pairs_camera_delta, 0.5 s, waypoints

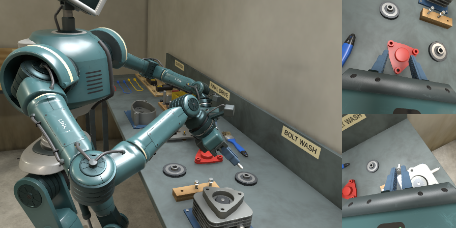R 174 124 856, 67 67 33, 7 38 -92, 12. L 152 93 1214, 14 94 -32, -94 2 -34, 52. Base. Camera 606, 5 -93 -37

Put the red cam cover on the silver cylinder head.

R: position x=-1 y=+2 z=-6 rotation rx=-0.7 ry=-0.1 rz=+0.0 grip=-12 | L: position x=-8 y=+2 z=-8 rotation rx=-1.5 ry=+6.2 rz=-2.7 | base forward=+0 left=+0 turn_left=+0.0
